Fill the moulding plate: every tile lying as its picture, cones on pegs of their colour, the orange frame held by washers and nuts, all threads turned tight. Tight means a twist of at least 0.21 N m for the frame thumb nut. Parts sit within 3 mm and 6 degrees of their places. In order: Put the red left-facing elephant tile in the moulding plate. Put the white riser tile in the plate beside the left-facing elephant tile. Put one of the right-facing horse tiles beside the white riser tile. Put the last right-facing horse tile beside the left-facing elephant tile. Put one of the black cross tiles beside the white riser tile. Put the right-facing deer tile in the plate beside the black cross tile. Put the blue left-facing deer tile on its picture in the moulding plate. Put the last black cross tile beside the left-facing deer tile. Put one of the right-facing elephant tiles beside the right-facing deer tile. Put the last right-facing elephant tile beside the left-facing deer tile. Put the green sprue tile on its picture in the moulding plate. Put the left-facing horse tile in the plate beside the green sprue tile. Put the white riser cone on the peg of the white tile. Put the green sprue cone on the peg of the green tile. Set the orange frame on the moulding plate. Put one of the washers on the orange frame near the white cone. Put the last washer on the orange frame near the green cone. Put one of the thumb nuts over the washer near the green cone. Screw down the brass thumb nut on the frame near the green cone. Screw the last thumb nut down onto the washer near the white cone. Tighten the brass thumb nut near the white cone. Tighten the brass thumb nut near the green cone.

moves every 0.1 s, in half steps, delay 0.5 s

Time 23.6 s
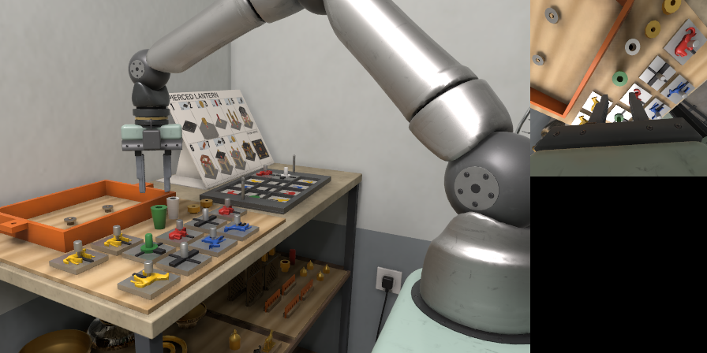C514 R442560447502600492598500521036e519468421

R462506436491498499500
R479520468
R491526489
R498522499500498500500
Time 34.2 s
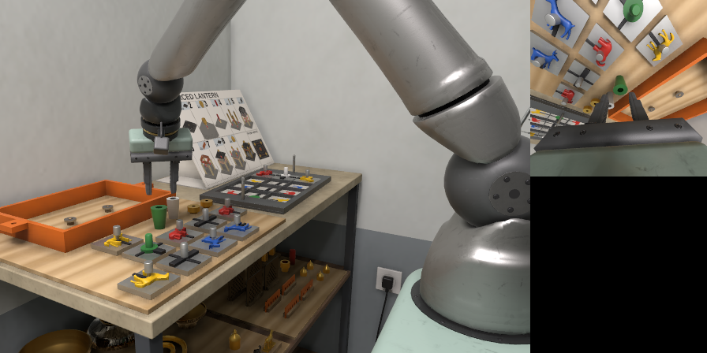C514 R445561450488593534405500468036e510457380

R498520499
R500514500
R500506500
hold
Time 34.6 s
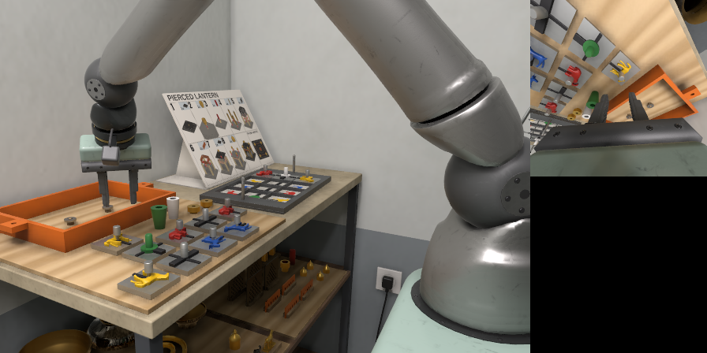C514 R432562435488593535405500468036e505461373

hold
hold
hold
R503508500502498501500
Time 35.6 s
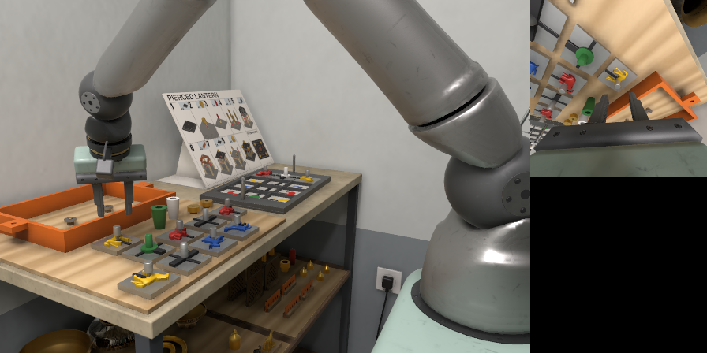C514 R432567435488593536405500467036e503462373

R500504500
hold
R500498500
R500490500
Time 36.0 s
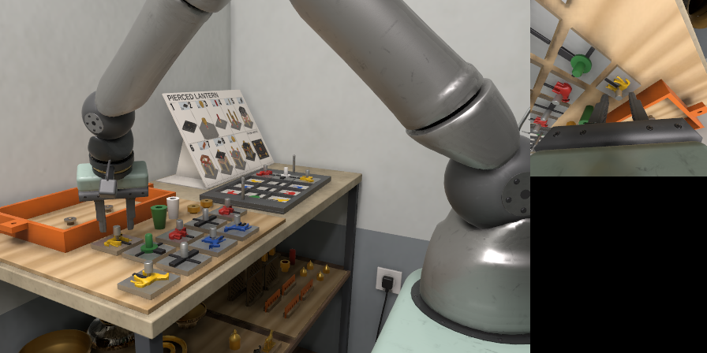C514 R432574435487593536405500467036e500465374

R502476501
R506450512
R514432529
R530440561
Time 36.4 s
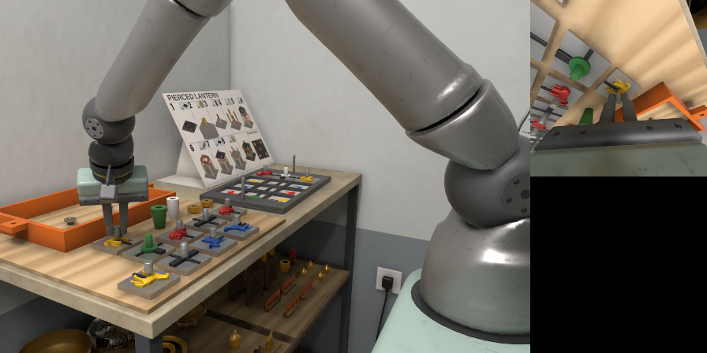C514 R432575435488593536405500467012e500465374

R546462591
R554482607
R555494610500498500500
R555498613
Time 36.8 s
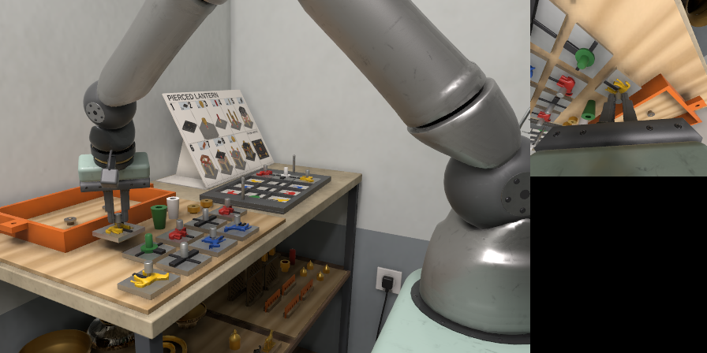C514 R434565438487593536406500467012e504461375

R555500613
R556500611
R556498611500498500500
R556498611
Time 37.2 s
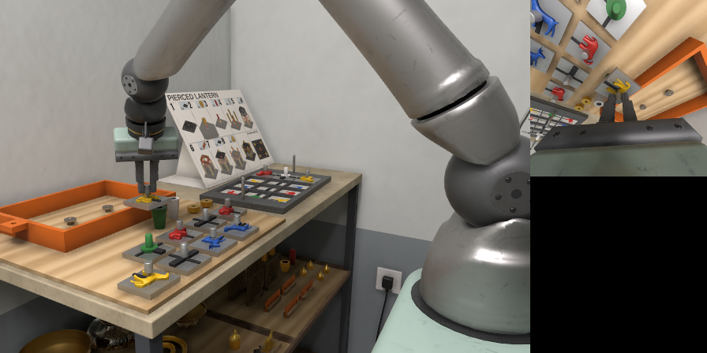C514 R445560460487593535406500467012e510458387

R556500611
R555500610
R555498610
R555498610502498501500
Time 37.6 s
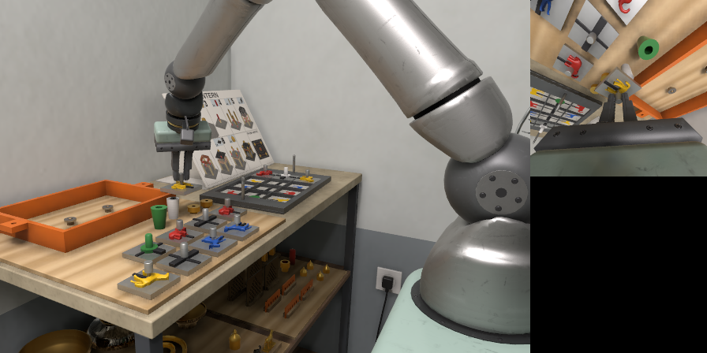C514 R457560485487593535406500466012e514461403

R555500610
R556500611
R556500611
R555498613
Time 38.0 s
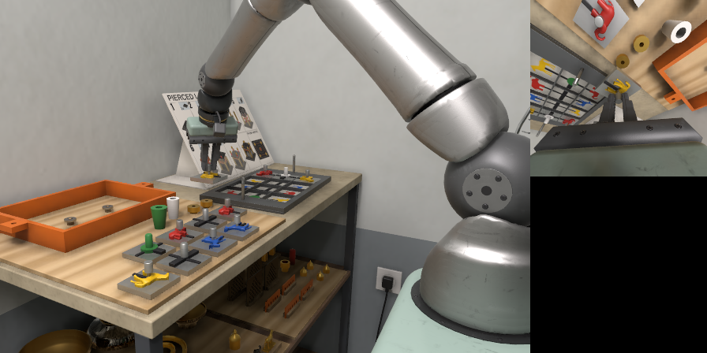C514 R470560510487593535406500466012e519467419

R553500609
R548508598502498501500
R540516585
R527532556
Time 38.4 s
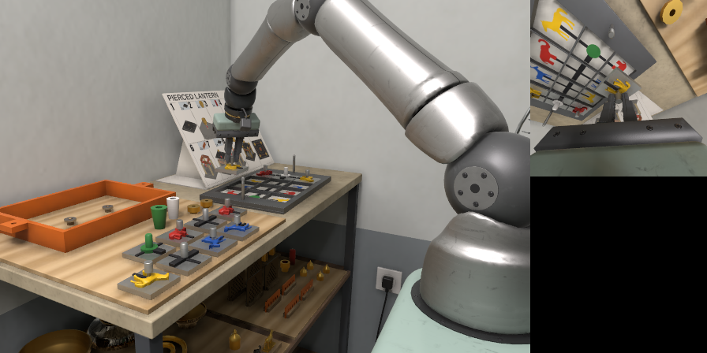C514 R482560535487593535406500465012e525478435

R511544525
R501534508
R499520502
R498508499
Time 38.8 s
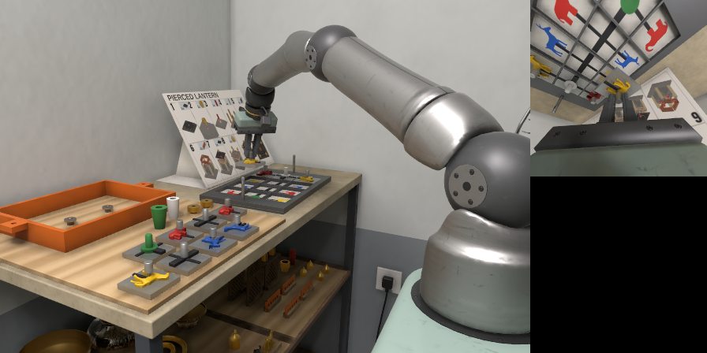C514 R493562557486593534407499464012e532500451

hold
R500500500
hold
hold
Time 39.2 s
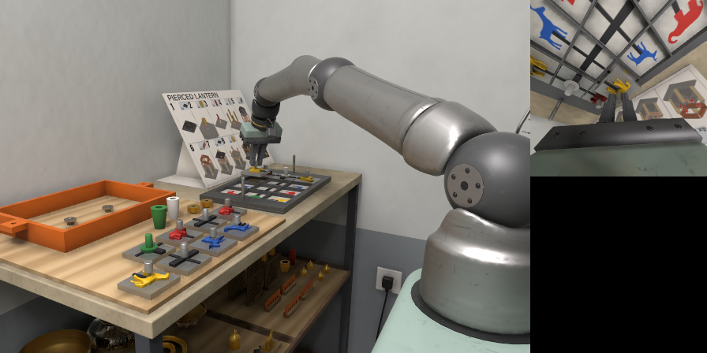C514 R495570560486593535407500464012e533507454

R500504500
R499510502
R499518502
R500522500
R501518498
R500514500
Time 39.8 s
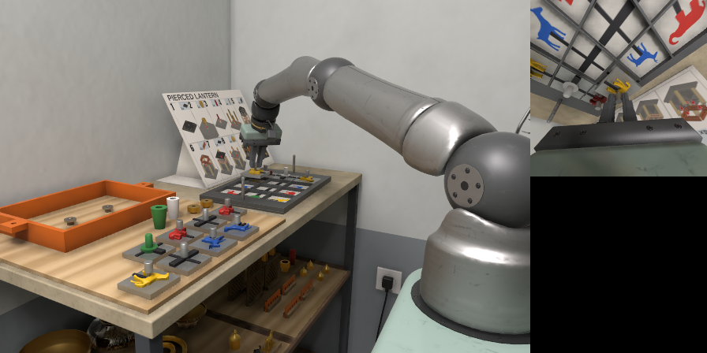C514 R494570560486593535407500464012e533507454

hold
hold
R500502500500500500518
hold
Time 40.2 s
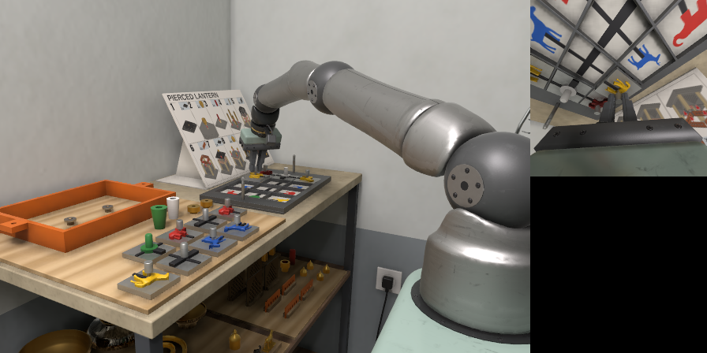C514 R494574560486593535407500464012e532508455

hold
hold
R500498500500500500506
R500490500
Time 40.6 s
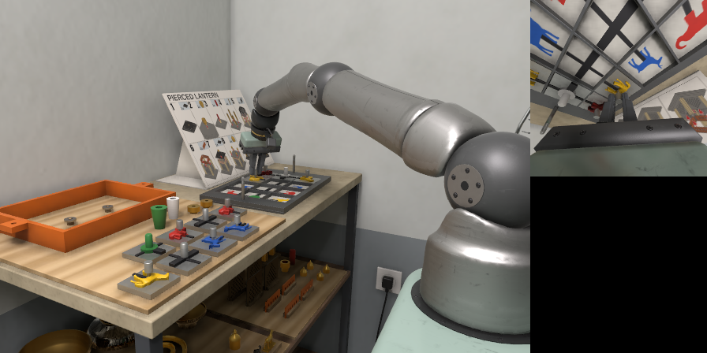C514 R494575560486593535407500464012e532509455

R500478497
R498454489
R494436474498500499500
R488442440497500498500
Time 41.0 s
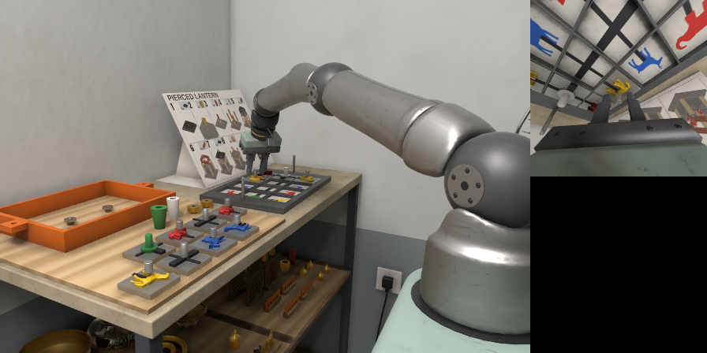C514 R494576560486593535407500464036e532509455

R484460412497498498500
R480476393496498499500
R479494385494500498500
R477502381492500497500
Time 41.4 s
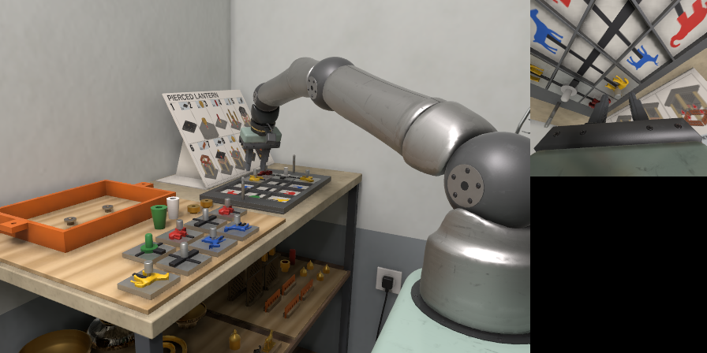C514 R494568558486593535407500464036e532501452

R477502381492500497500e482434426
R480502380492500497500
R477502381494500498500
R477502383495498497500
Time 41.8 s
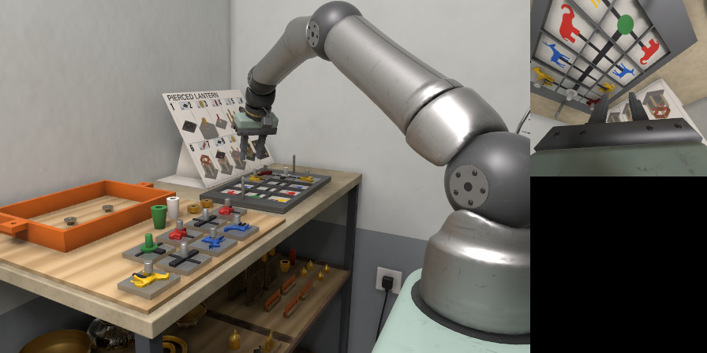C514 R490560538487594533407500463036e529476436

R477500381493498495500
R477500381492500497500
R477500383494500498500
R477502383494500498500
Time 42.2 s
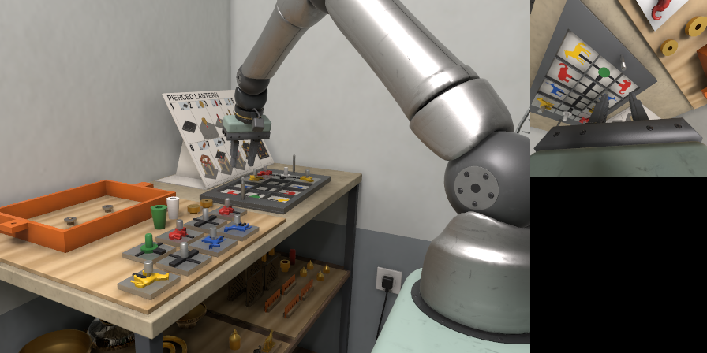C514 R485561511488595529407500463036e527462420

R477502381494500498500
R476500382494498498500
R476500382493498495500
R477500383493500495500
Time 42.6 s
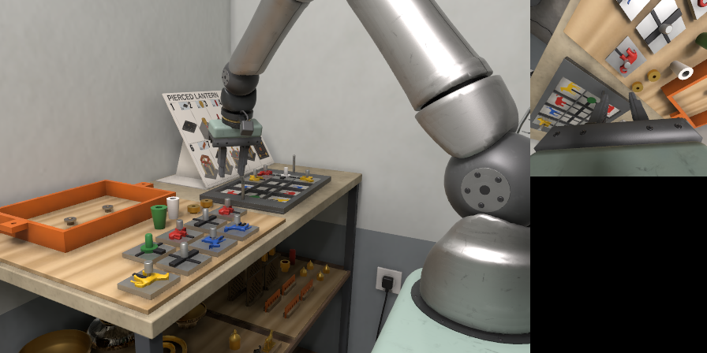C514 R480561485490596525407500463036e527453405

R478500382494500498500
R478500382494500498500
R477500383494498498500
R478502396494498498500
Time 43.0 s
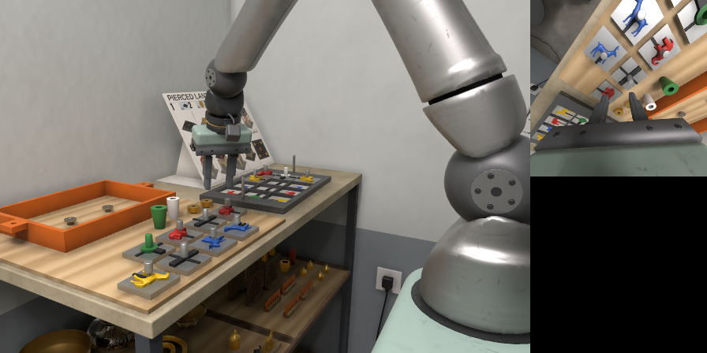C514 R475561458491597521408500462036e528448391

R482502414
R488512445
R496522475498500499500
R499526494
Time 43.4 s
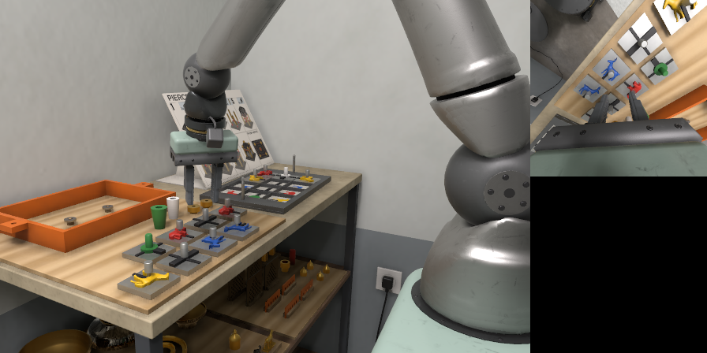C514 R470561432493598517408500462036e531444380

R500520500
hold
R500504500
hold
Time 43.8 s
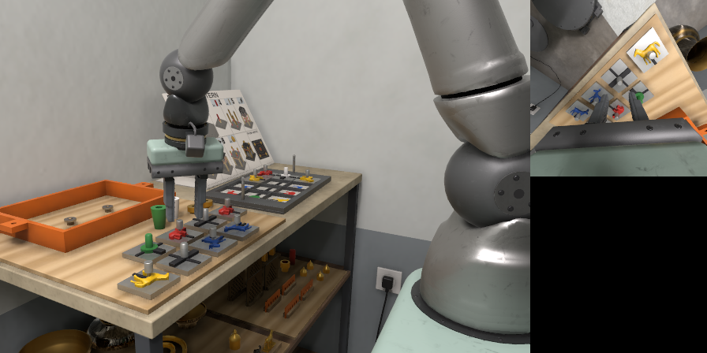C514 R467563416493599515408500461036e530444376

R500500500
hold
hold
hold
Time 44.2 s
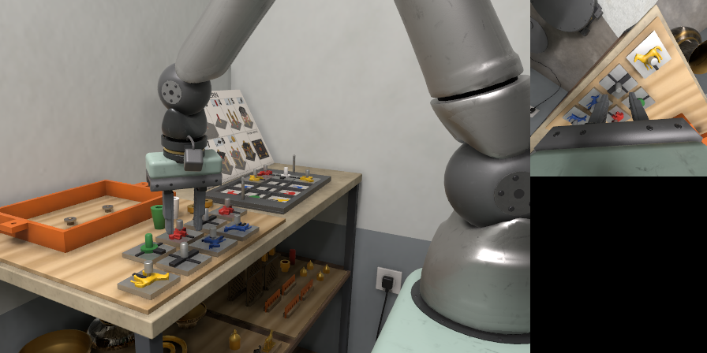C514 R467566416494599515408500461036e528445377

R500506500
R500516500
R498530499
R498538499
R500532500
R500520500500500500464
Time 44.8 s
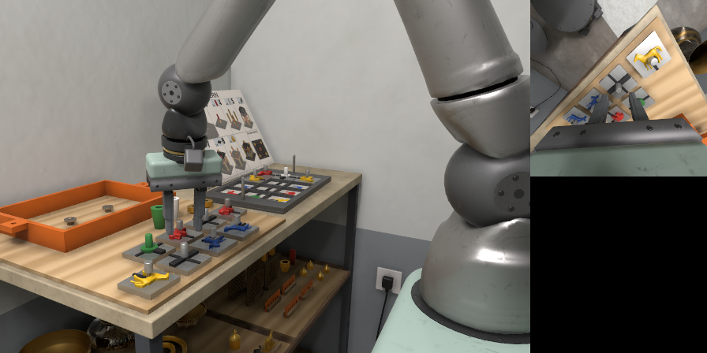C514 R467567416494599515408500461036e528445377

R500510500
hold
hold
R500498500
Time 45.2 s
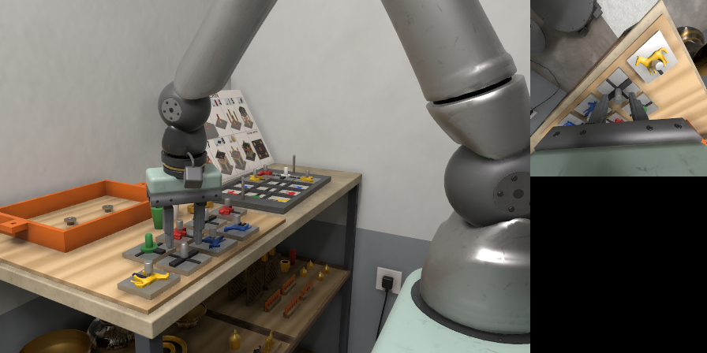C514 R467574416494599514408500461036e523448378

R500490500
R502476501
R503450510
R507426522
R516422553
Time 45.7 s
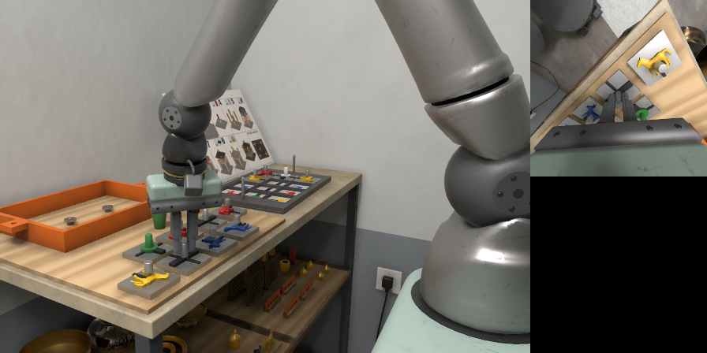C514 R467575415494599514408500461012e522448378

R529434587
R534460608500498500500
R537484614
R537496617
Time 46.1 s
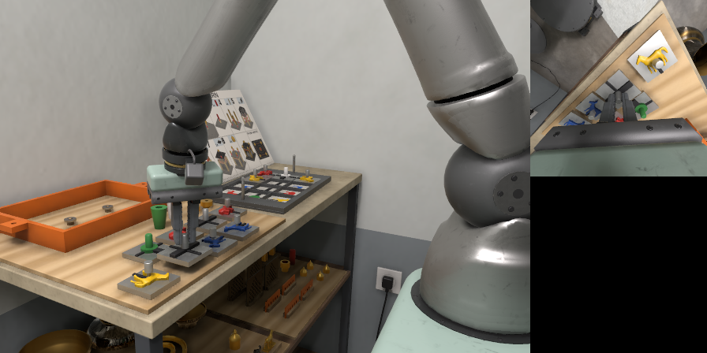C514 R467567417494599514408500461012e529445377

R538500620
R537500617
R537500617
R537500617500498500500
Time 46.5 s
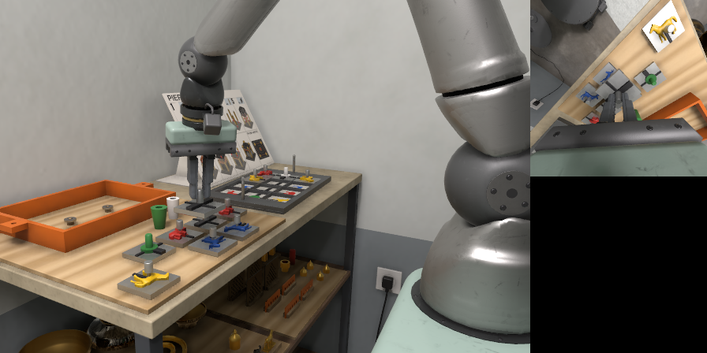C514 R474555437494599514408500460012e534444384

R537500617
R537500617
R538498615502500501500
R538498615
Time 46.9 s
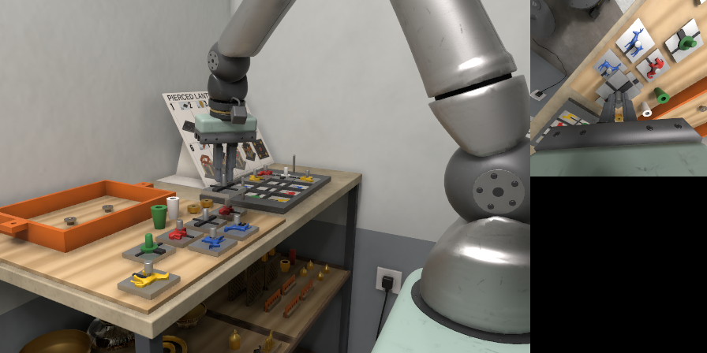C514 R482555463494599514408500460012e531448397

R537500617502498501500
R537500617
R537500617
R537500617
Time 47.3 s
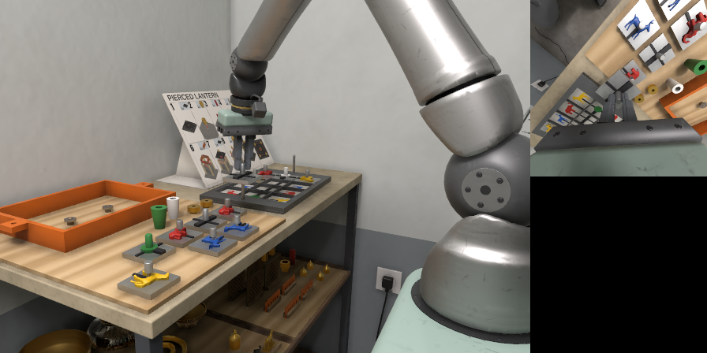C514 R490555489494599513409500459012e530455412

R537500614
R534502605503498500500
R529504597
R524518581
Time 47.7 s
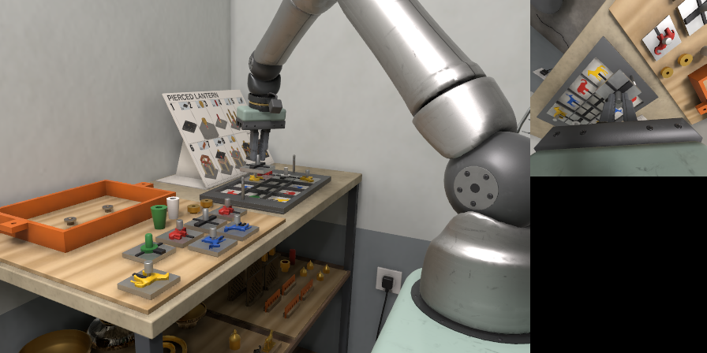C514 R499555516493599514409500458012e531468430

R519538563
R509550539
R503556517
R499544504
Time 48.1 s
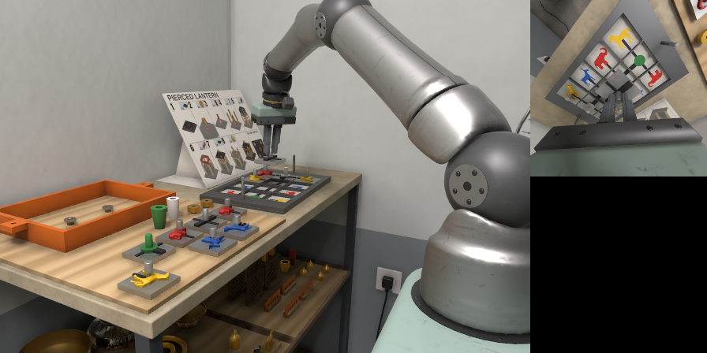C514 R507556540494599514409500457012e535488448

R500526500500500500500
R500512500
R500504500
hold
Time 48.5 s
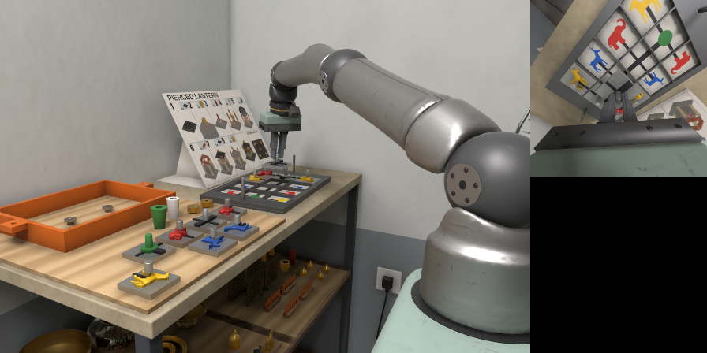C514 R510565552493599514409500458012e538506456

hold
hold
hold
R500504500
